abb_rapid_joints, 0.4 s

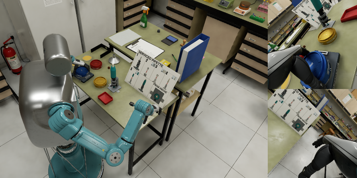R joints 50 32 -28 106 43 -89 14, 550 -198 207, 0 0 -100, 92 39 0, 96, tips 15 -12 123, 21 106 124, 4 106 125. L joints -23 13 63 117 61 -81 -42, 217 522 50, 2 0 -100, -100 -1 -2, 96, tips 16 13 122, 21 -108 121, 4 -107 126. Torso joints 312. Base. Camera 169 -858 1226, 25 65 -72, 95 -32 4
T_ROB_R: MoveAbsJ [50.0,31.9,-28.1,105.7,43.5,-89.1,13.9], vmax, fine, tool0;
T_ROB_R: g_MoveTo 96.0;
T_ROB_R: Set_thumb [15.0,-12.0,123.1];
T_ROB_R: Set_index [21.2,105.6,124.3];
T_ROB_R: Set_middle [4.1,106.3,125.3];
T_ROB_L: MoveAbsJ [-23.1,12.8,62.7,116.8,60.5,-81.3,-42.3], vmax, fine, tool0;
T_ROB_L: g_MoveTo 96.0;
T_ROB_L: Set_thumb [15.6,12.7,121.6];
T_ROB_L: Set_index [20.7,-108.5,121.1];
T_ROB_L: Set_middle [4.0,-106.7,125.6];
Set_torso [312.2];
Set_base [0.0,0.0,0.0];

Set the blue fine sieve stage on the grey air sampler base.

T_ROB_L: MoveAbsJ [-23.0,12.7,62.5,116.5,60.4,-81.0,-42.5], vmax, fine, tool0;
T_ROB_L: g_MoveTo 91.6;
T_ROB_L: Set_thumb [15.7,11.3,122.1];
T_ROB_L: Set_index [20.5,-107.4,121.5];
T_ROB_L: Set_middle [3.9,-105.6,126.1];
